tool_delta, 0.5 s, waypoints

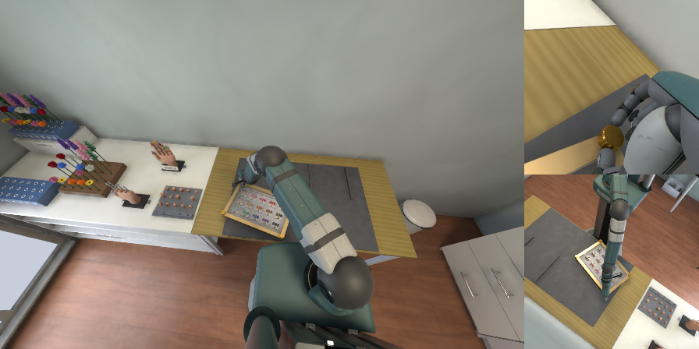R -133 927 575, -17 98 -5, -25 0 97, 16, tips 14 25 106, 18 69 108, 7 43 67. Base. Camera 967, 0 83 56, 100 0 0

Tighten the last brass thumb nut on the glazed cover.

R498501500499454437501t502501500i500500500m499500507 B500500500
